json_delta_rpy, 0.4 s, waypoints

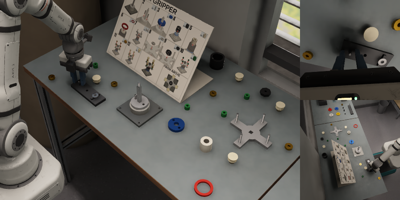R 439 149 33, -1 0 -100, 35 -94 0, 26. Base. Camera -183 -833 1068, 50 49 -71, 70 -72 0

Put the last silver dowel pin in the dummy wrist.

{"arm": {"position": {"x": 0.0, "y": 0.1, "z": 0.1}, "rotation": {"roll": 0.1, "pitch": -0.1, "yaw": -0.7}, "grip": 0.00}}
